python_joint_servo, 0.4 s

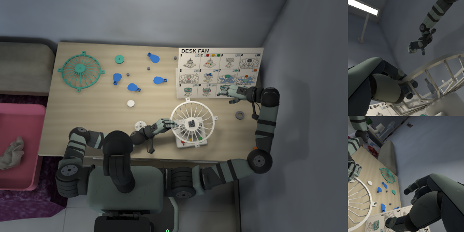R joints 162 67 30 75 64 -73 -133, 436 -392 350, 13 36 -92, 33 86 38, 35, tips 12 7 105, 13 72 105, 5 37 63, -9 33 56. L joints 53 12 67 94 -55 -9 -118, 380 -194 150, 25 -95 -19, -19 15 -97, 0, tips 12 -43 100, 20 -41 105, 4 -31 100, -8 -36 47. Torso joints 701. Base. Camera -136 -117 1580, 37 -4 -93, 1 -100 5
right.servo_j([2.820, 1.177, 0.520, 1.314, 1.113, -1.273, -2.318])
right.gripper.move(0.035)
right.move_thumb(0.012, 0.007, 0.105)
right.move_index(0.013, 0.072, 0.105)
right.move_middle(0.005, 0.037, 0.063)
right.move_ring(-0.009, 0.033, 0.056)
left.servo_j([0.932, 0.218, 1.178, 1.633, -0.958, -0.155, -2.068])
left.gripper.move(0.000)
left.move_thumb(0.012, -0.043, 0.100)
left.move_index(0.020, -0.041, 0.105)
left.move_middle(0.004, -0.031, 0.100)
left.move_ring(-0.008, -0.036, 0.047)
torso.move(0.701)
base.move(0.000, 0.000, 0.000)

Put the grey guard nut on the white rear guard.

right.move_index(0.013, 0.072, 0.106)
right.move_ring(-0.009, 0.034, 0.055)
left.servo_j([0.932, 0.219, 1.177, 1.635, -0.958, -0.155, -2.068])
left.gripper.move(0.031)
left.move_thumb(0.012, -0.014, 0.104)
left.move_index(0.022, -0.062, 0.106)
left.move_middle(0.004, -0.059, 0.104)
left.move_ring(-0.008, -0.035, 0.054)
